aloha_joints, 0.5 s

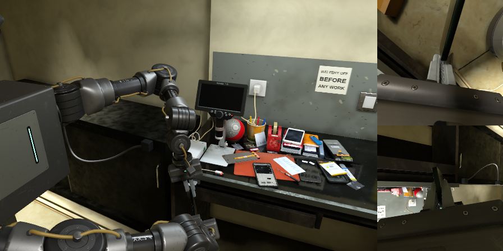R joints 69 -22 -95 32 -40 37 27, 488 291 746, -31 81 -49, -86 -46 -21, 8. L joints 94 70 -113 126 -65 -21 -101, 418 422 747, 23 0 -97, -86 -46 -21, 5. Torso joints 613. Camera 712 -356 1400, -33 84 -42, 93 37 0
[1.636, 1.223, -1.973, 2.192, -1.133, -0.369, -1.762, 0.05, 1.207, -0.377, -1.649, 0.564, -0.690, 0.650, 0.464, 0.07, 0.613]

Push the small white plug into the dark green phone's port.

[1.636, 1.268, -1.966, 2.192, -1.116, -0.355, -1.809, 0.00, 1.201, -0.384, -1.643, 0.565, -0.683, 0.643, 0.467, 0.00, 0.613]
